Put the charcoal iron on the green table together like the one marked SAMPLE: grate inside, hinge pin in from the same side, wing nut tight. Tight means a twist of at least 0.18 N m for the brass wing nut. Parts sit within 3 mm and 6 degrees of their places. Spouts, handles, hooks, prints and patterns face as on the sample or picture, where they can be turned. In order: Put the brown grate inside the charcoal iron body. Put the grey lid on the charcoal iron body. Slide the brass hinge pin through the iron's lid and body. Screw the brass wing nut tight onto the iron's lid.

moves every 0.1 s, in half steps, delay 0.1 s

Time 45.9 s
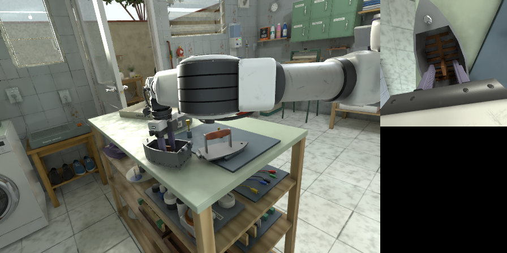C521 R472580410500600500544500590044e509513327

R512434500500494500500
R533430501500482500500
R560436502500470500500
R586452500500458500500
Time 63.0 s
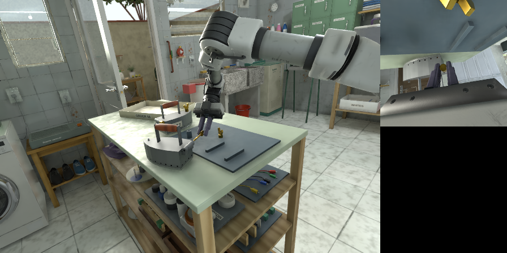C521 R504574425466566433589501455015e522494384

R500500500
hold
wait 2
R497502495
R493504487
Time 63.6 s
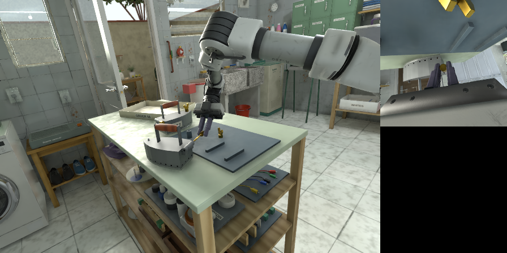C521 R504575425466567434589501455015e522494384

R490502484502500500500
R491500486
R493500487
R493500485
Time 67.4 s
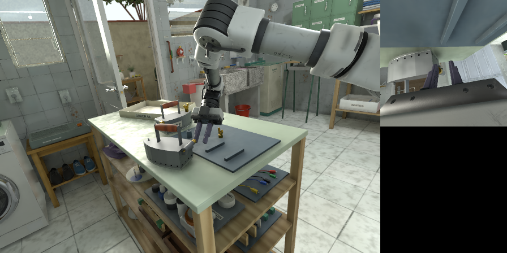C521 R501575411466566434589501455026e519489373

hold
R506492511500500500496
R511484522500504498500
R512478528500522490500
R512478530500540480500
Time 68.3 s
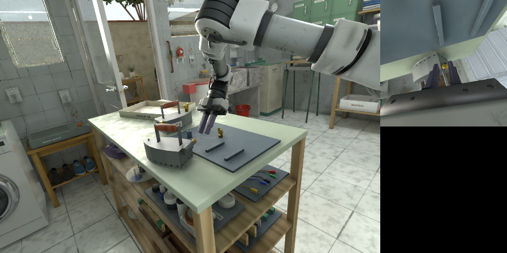C521 R505569420456573448566487426022e520485371

R517500533500558469500e483516469
R520498535500558471500e479524466
R519498533500556471500e483520467
R519500533500558471500
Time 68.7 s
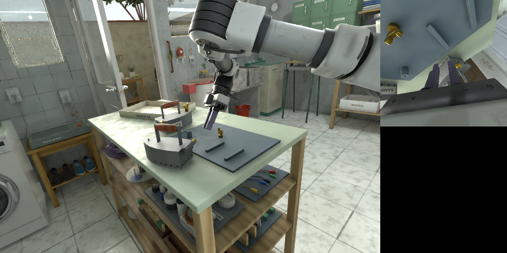C521 R509569427455583467524476406022e516489364

R521500532500558469500
R523500532500558469500
R523500532500558471500
R523502530500558471500
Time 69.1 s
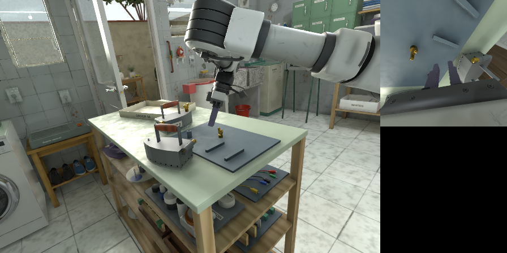C521 R514569434464592485478476406022e514491358

R523502530500558469500
R525502530500558469500
R525506530500558471500
R524510528500556471500
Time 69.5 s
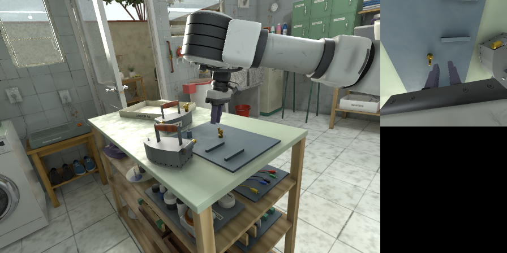C521 R519569441481598497436485425022e511497355

R521514522501546475500
R516516517501534484500
R508512511500520492500
R503506504
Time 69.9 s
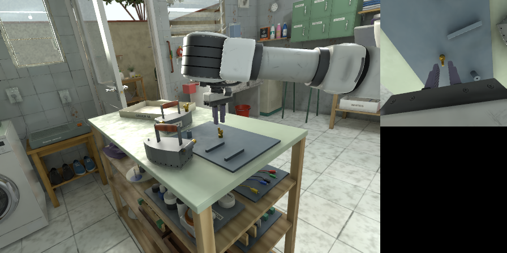C521 R523572445498600500413499451022e510504356

hold
hold
hold
R500512500
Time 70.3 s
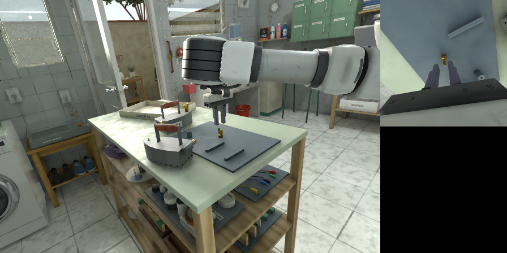C521 R524573446499600500411500454022e510505357

R500526500
R500540500500500498500
R500546500
R500542500
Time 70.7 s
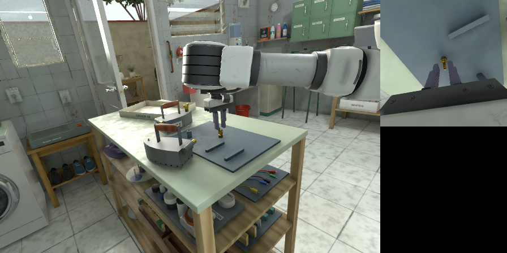C521 R523579446500600500411500454022e510508357

R500530500
R500516500
hold
hold
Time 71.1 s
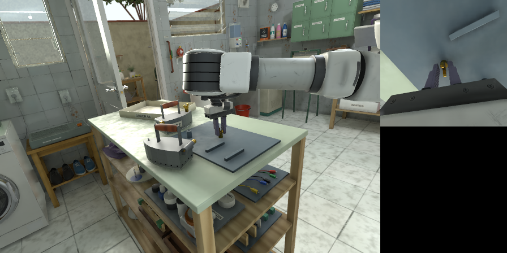C521 R523584446500600500411500454022e509511358

hold
R500500500500500500478
hold
hold
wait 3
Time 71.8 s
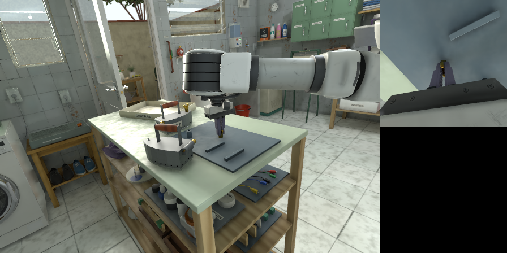C521 R523584446500600500411500454007e509511358

R500492500
R500476500
R485458497500490500500
R459442490500474500500
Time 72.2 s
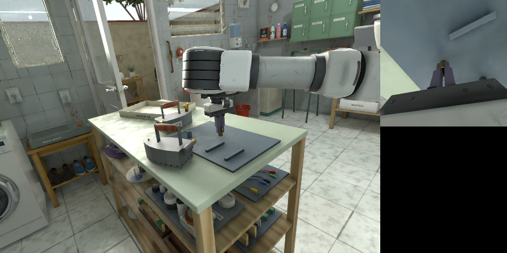C521 R523581446500600500411500453007e509510357

R432442486500456500500
R413454483500444500500
R404466479500438500500
R402472480500436500500
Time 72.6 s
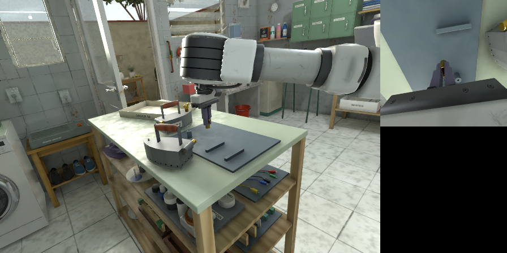C521 R508570443500600500433500426007e509504353

R402476480500436502500
R402480480498436502500
R401482478498436500500
R404484479500436500500
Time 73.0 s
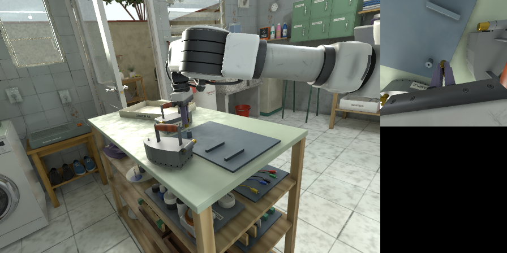C521 R487565438500600500475500403007e510502350

R405486475500436502500
R404488471500436502500
R407490464500436502500
R413494457500436500500
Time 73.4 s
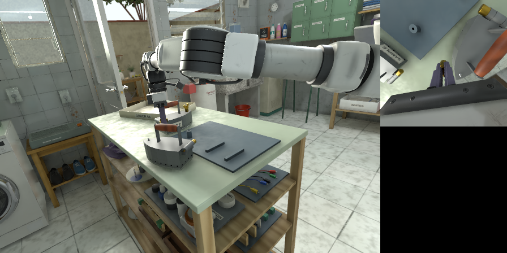C521 R466562432500600501523501403007e510502352

R433502451498446500500
R460510447498464500500
R483512457500480502500
R495506477
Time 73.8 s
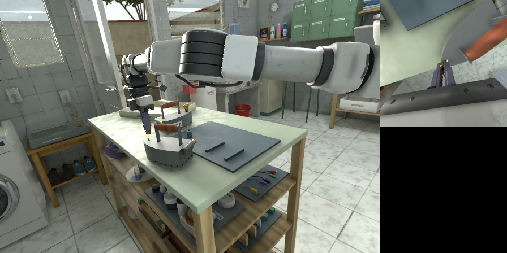C521 R454563421500600500554500416007e509503351

R501502494
hold
hold
hold
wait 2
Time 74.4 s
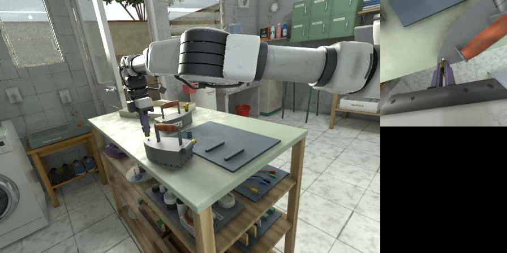C521 R454564420499600500556501417007e509503348

R500506500
R502512500500500498500
R502514500
R500512500
R500510500
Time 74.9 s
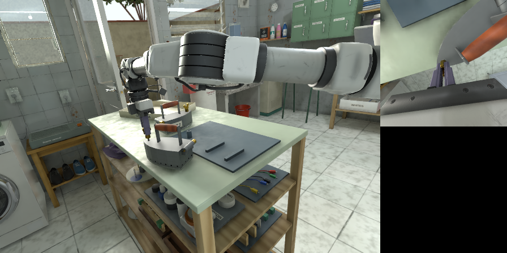C521 R454566420500600500556500417007e509504348

R500510500500502500500
R500508500500510500500
R500504500500524500500
R500502500500554500500
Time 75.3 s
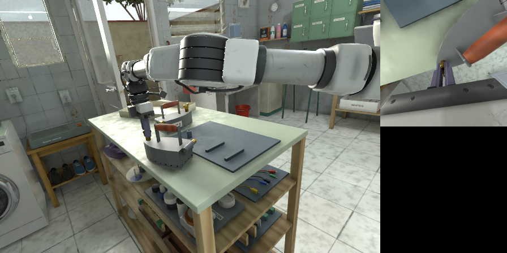C521 R454568420500600500553500415007e509505348

R500502500500584500500
R500502500500604500500
R500502500500616500500
R500502500500620500500
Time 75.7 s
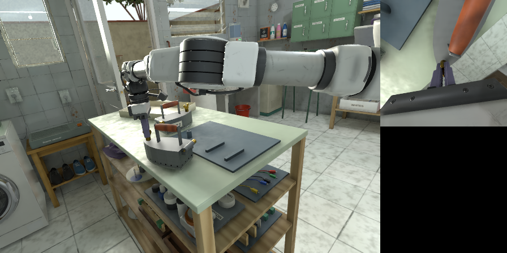C521 R454568420500600500500500400007e509506348

R500502498500622500500
R500502498500622500500
R500502498500620500500
R502502498500620500500
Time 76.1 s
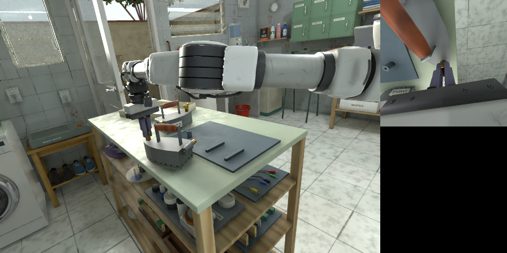C521 R454568420500600500422500437007e508508347

R500502498500622500500
R500502498500622500500
R500500498500622500500
R500500498500622500500
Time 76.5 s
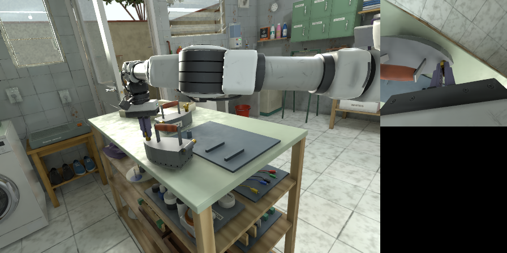C521 R454568420499600500402499522007e508509347

R500500498500620500500
R500500498500620500500
R500500498500622500500
R500500498500622500500
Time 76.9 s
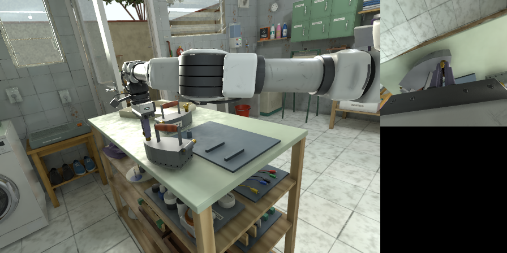C521 R454568420499600500456499590007e508511347

R500500498500620500500
R500500498500612500500
R500500498500596500500
R500500498498558500500
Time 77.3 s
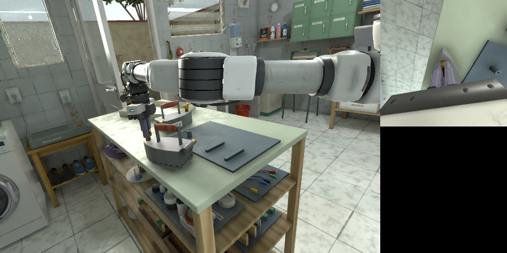C521 R454568420499600501541500591007e508512346

R500500498498522500500
hold
hold
R500500498500498500535
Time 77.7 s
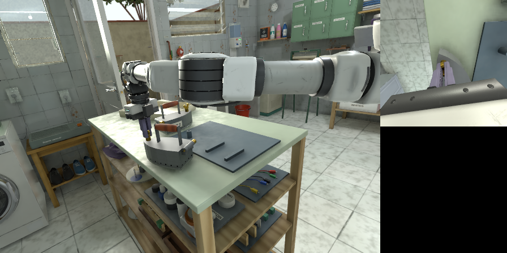C521 R454568420499600500563500577007e508512347

hold
hold
hold
hold
hold
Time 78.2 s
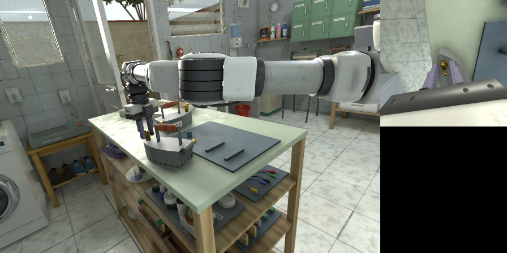C521 R454568419500600501563500578035e508512346

R500500502500494500500
R500500502500462500500
R500500500500426500500
R500500500500400500500
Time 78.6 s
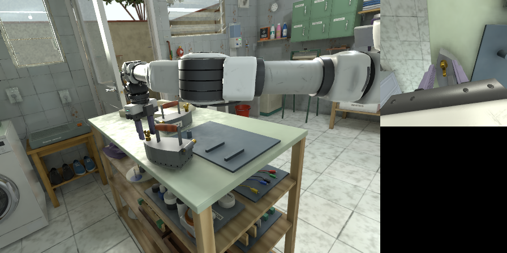C521 R454568419499600500553500585042e508512346

R500500500500386500500
R500500500500380500500
R500498500500380500500
R500498500500380500500
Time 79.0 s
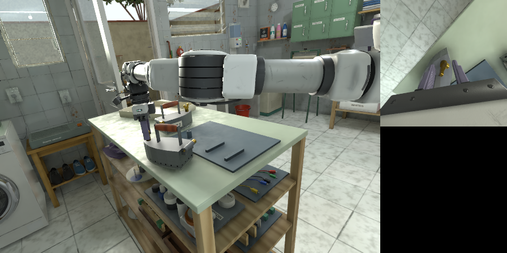C521 R454568419499600500476500597042e508511347

R500500500500380500500
R500502500500380500500
R500500500500380500500
R500500500500380500500
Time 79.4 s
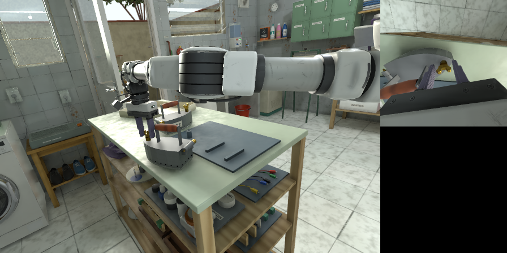C521 R454568419500600500410500543042e508510347

R500500500500380500500
R500500500500380502500
R500498500500380502500
R500498500500380500500
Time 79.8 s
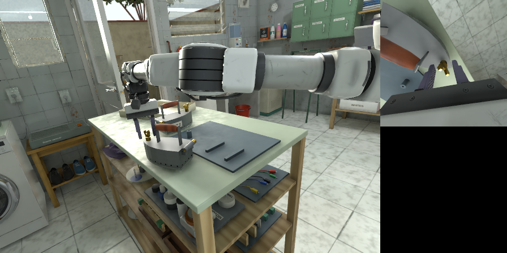C521 R454568419500600500410499457042e508508347

R500500500500380500500
R500502500500380500500
R500500500500380500500
R500498500500380502500
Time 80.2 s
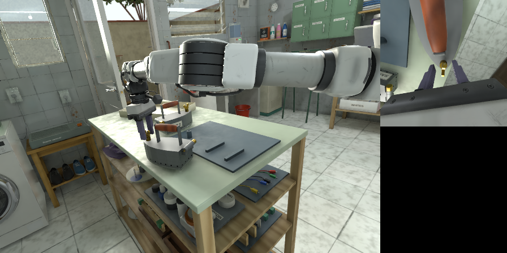C521 R454568419500600500477500403042e508507348

R500500500500380502500e500498498
R500500500500380500500
R500500500500380500500
R500500500500380500500
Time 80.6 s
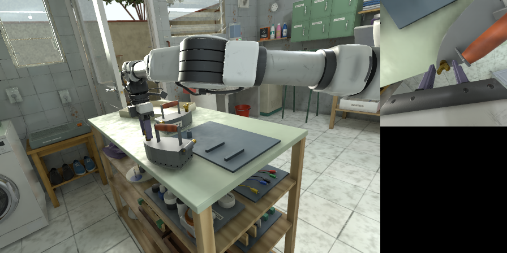C521 R454568419500600500561500421042e509506348

R500500500500382500500
R500500500500390500500
R500498500498406500500
R500500500500444500500
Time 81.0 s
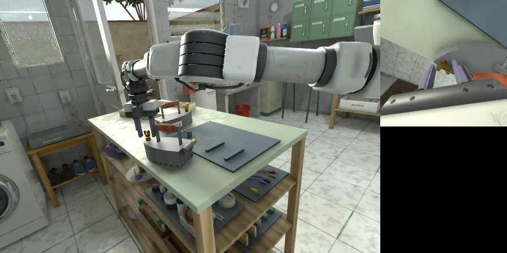C521 R454568420500600500600500494042e509503348

R500500500
R500500498500498500500
R500500500
R500500500500500500460
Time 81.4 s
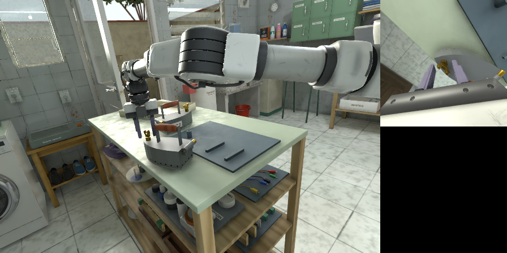C521 R454568419500600500598500519042e509503348

hold
hold
hold
hold
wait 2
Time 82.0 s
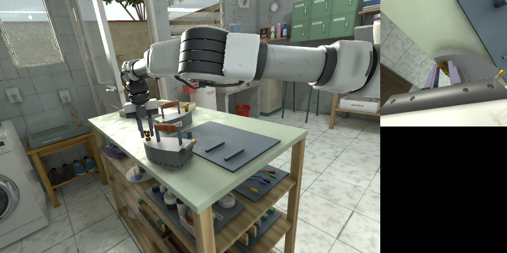C521 R454568419500600500598500519017e509503348

hold
R500500500500506500500
R500500500500536500500
R500502500500570500500
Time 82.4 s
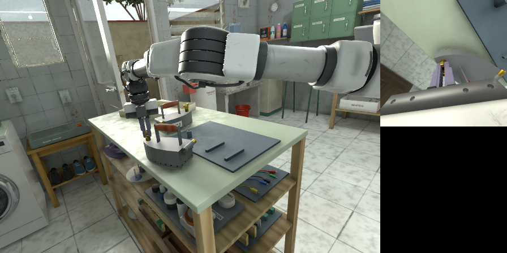C521 R454568419500600500598500518007e509503348

R500502500500598500500
R500502500500614500500
R500502500500620500500
R500502500500620500500
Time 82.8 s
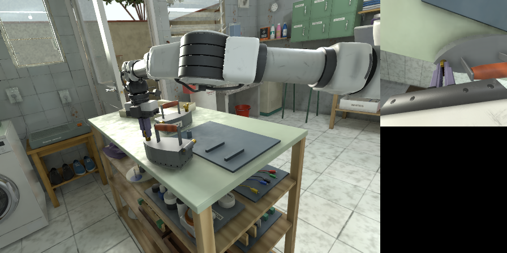C521 R454568419500600500588500453007e509504348

R502502500500620500500
R502502500500622500500
R502502500500622500500
R502502500500622500500
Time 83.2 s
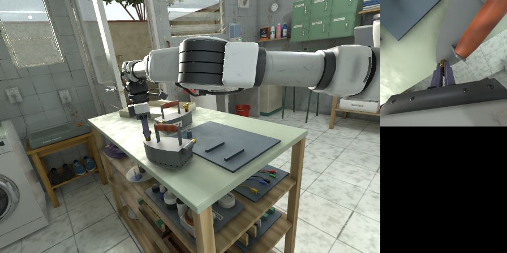C521 R454568420499600500519500402007e508506347

R502502500500620500500
R502502498500620498500
R502502498500622498500
R502502498500622498500
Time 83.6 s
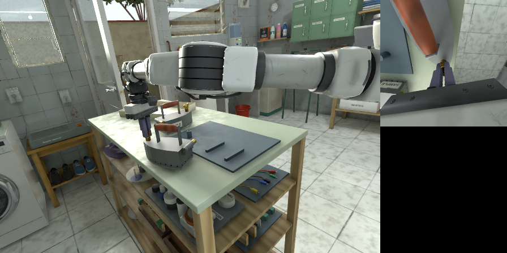C521 R454568420499600500435500424007e508508347

R502502498500622498500
R502502498500620498500
R501502496500620498500
R499502496500622498500
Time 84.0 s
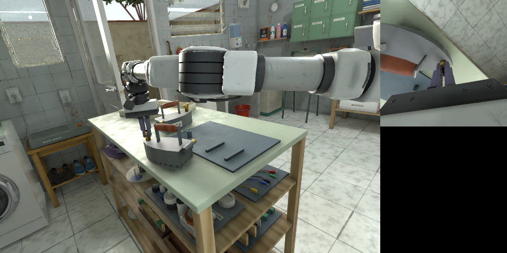C521 R454568420500600501400500503007e508510347

R499502496498622498500
R500500498498620500500
R500500498498620500500
R499500496498622500500
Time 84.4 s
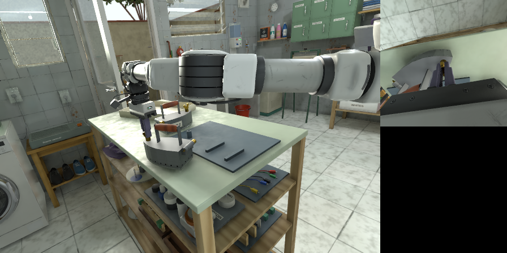C521 R454568420500600500440500580007e508511347

R498500498498622500500
R498500498498618500500
R498500498498606500500
R498500498498588500500
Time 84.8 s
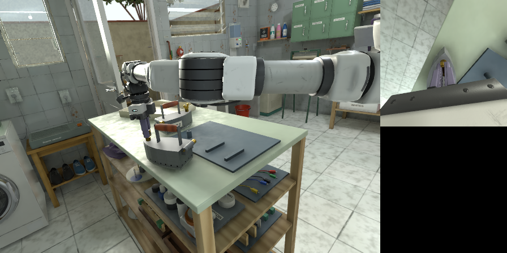C521 R454568419500600500525500597007e508512347

R498500498498554500500
hold
hold
hold
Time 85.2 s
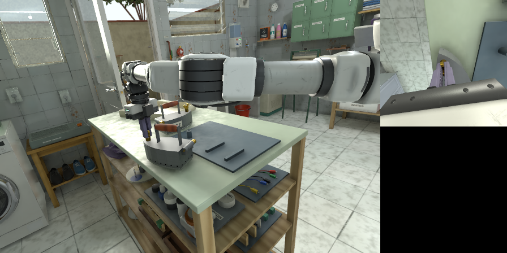C521 R454568419500600500563500578007e508512347

R498500500500498500535
hold
hold
R498500500498500500500
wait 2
